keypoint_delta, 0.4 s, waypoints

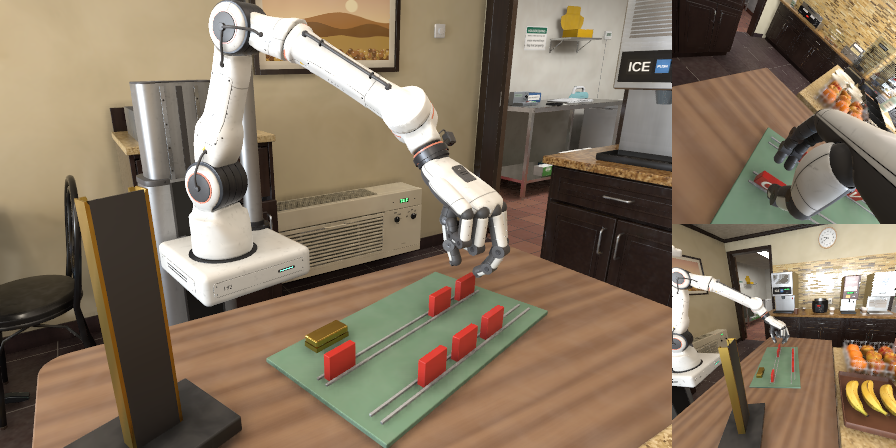R 241 340 786, 0 100 1, 69 1 -72, 33, tips 21 39 177, 33 94 178, 9 94 178, -14 57 94, -31 56 84. Camera 421, -1 32 95, 100 2 0

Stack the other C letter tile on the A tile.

R498500498503500497497500503t500500500i500500500m500500500r500500500l500500500
